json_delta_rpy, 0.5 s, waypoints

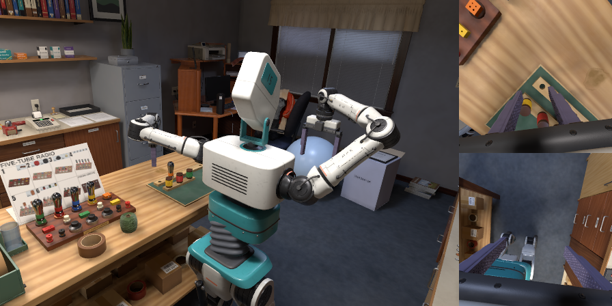R 340 -150 406, 0 0 -100, 0 -100 0, 128. L 131 711 163, 0 0 -100, 62 78 0, 57. Base. Camera -837 -619 884, 72 58 -37, 64 -76 5

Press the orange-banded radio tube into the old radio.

{"right": {"position": {"x": 0.1, "y": 0.0, "z": 0.1}}, "left": {"position": {"x": -0.3, "y": 0.0, "z": 0.1}, "rotation": {"roll": 0.0, "pitch": -0.1, "yaw": -0.1}}, "base": {"forward": 36.8, "left": 0.0, "turn_left": 0.0}}
